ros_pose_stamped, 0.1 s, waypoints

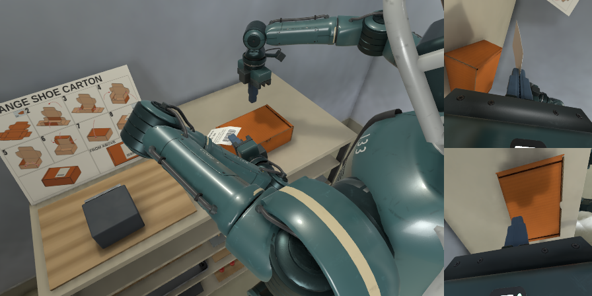R 570 -68 153, -1 0 -100, -100 -3 1, 0. L 446 85 150, 98 -10 -15, 17 15 97, 0. Base. Camera -15 362 696, 60 -31 -73, -50 -86 -4
right_pose: {position: {x: 0.5701, y: -0.0675, z: 0.1527}, orientation: {x: 0.718, y: -0.696, z: -0.005, w: 0.002}}
right_gripper: {position: 0.0000}
left_pose: {position: {x: 0.4456, y: 0.0848, z: 0.1500}, orientation: {x: 0.520, y: 0.554, z: 0.393, w: 0.519}}
left_gripper: {position: 0.0003}
base: {forward: 0.0000, left: 0.0000, turn_left: 0.000}

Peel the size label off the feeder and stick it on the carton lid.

right_pose: {position: {x: 0.5692, y: -0.0682, z: 0.1523}, orientation: {x: 0.718, y: -0.696, z: -0.005, w: 0.002}}
left_pose: {position: {x: 0.4493, y: 0.0084, z: 0.1315}, orientation: {x: 0.589, y: 0.449, z: 0.337, w: 0.582}}
base: {forward: 0.0003, left: 0.0003, turn_left: 0.000}
